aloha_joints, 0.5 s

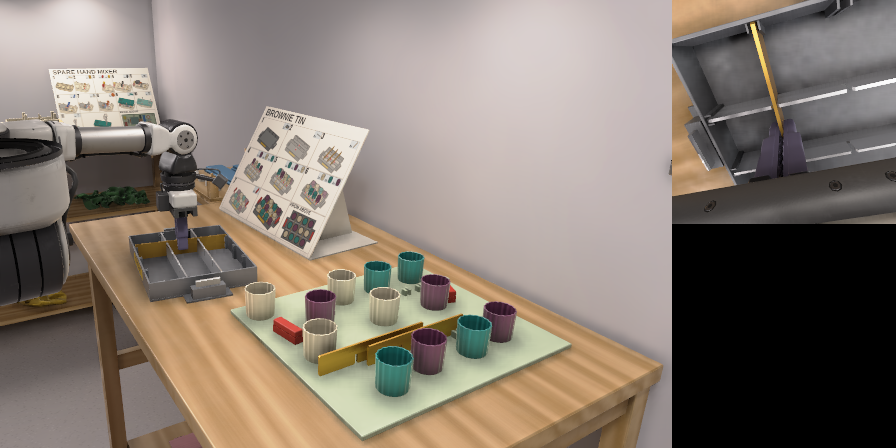R joints -96 97 95 84 83 86 20, 577 471 30, -1 0 -100, -13 -99 0, 2. Torso joints 579. Base. Camera 218 -647 467, 53 79 -32, 84 -55 3
[-1.680, 1.689, 1.666, 1.475, 1.445, 1.497, 0.342, 0.02, 0.579, 0.000, 0.000, 0.000]

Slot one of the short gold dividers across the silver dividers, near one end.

[-1.687, 1.684, 1.664, 1.481, 1.448, 1.487, 0.342, 0.00, 0.579, 0.000, 0.000, 0.000]
